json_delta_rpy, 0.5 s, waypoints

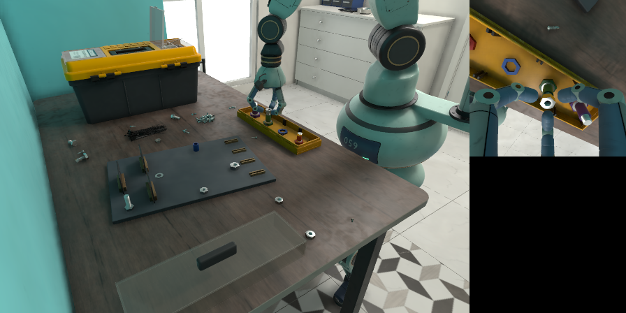R 247 -196 50, 0 1 -100, 1 -100 -1, 32, tips 0 -24 133, 20 12 132, -22 13 133. Base. Camera 835 505 453, -46 -71 -53, -83 55 -1

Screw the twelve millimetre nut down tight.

{"arm": {"position": {"x": 0.5, "y": -0.2, "z": 0.4}, "rotation": {"roll": 0.1, "pitch": -0.5, "yaw": 62.4}, "grip": 0.22, "thumb": {"thumb_x": 0.0, "thumb_y": 0.1, "thumb_z": 0.0}, "index": {"index_x": -0.2, "index_y": 0.0, "index_z": 0.1}, "middle": {"middle_x": 0.2, "middle_y": 0.1, "middle_z": -0.1}}, "base": {"forward": -0.1, "left": 0.0, "turn_left": 0.0}}
